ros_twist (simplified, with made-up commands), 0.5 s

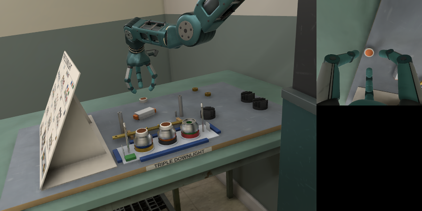R 585 292 898, 0 0 -100, -100 0 0, 57, tips 0 -37 152, 32 18 153, -32 18 152. Base. Camera -470 389 1219, 92 -13 -36, -19 -98 -11

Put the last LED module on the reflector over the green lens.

twist: {linear: {x: 0.000, y: 0.002, z: -0.078}, angular: {x: 0.00, y: -0.02, z: 0.00}}
gripper: {position: 0.041}
thumb: {thumb_x: 0.000, thumb_y: 0.016, thumb_z: 0.000}
index: {index_x: -0.016, index_y: -0.010, index_z: 0.000}
middle: {middle_x: 0.013, middle_y: -0.007, middle_z: 0.000}
cmd_vel: {linear: {x: 0.000, y: 0.000}, angular: {z: 0.000}}
